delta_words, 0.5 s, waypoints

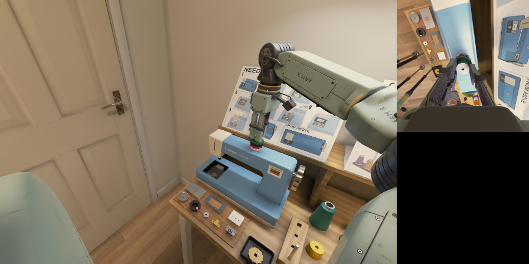R 213 284 481, 0 100 0, 79 0 61, 27. Base. Camera 590, 0 50 87, 100 0 0

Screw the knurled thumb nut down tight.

R left 1 down 1 ccw 12 open 9
